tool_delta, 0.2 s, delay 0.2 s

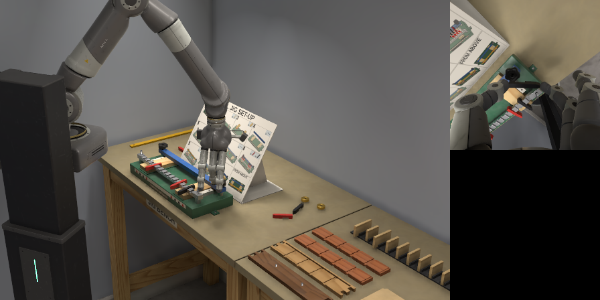R -24 914 1877, 1 100 0, -20 0 -98, 62, tips 0 -44 176, 30 100 173, 0 41 178, -30 102 173. Base. Camera 1053, 0 40 91, 100 0 0

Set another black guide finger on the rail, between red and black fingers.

R410494510499499561485t500505499i500500500m500492499r500500500 B500500500
